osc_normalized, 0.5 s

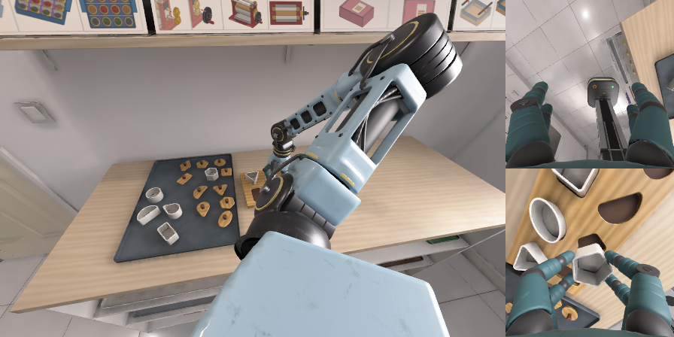R 146 -557 92, 0 0 -100, -93 37 0, 39, tips 19 -28 130, 19 28 131, -19 28 131, -19 -29 131. L 545 190 311, 0 0 -100, 0 -100 0, 112, tips 19 66 131, 19 -66 131, -19 -66 131, -19 66 131. Base. Head -70 42. Camera 81 -80 578, 25 -70 -67, -94 -34 0

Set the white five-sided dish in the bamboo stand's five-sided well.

[-0.017, -0.039, -0.119, -0.002, 0.014, 0.028, 0.56, 0.000, 0.000, 0.000, 0.000, 0.000, 0.000, 0.000, 0.000, 0.000, 0.000, 0.000, 0.000, 0.000, 0.000, 0.000, 0.000, 0.000, 0.000, -1.00, 0.000, 0.000, 0.000, 0.000, 0.000, 0.000, 0.000, 0.000, 0.000, 0.000, 0.000, 0.000, 0.000, 0.000, 0.000, 0.000, 0.000]
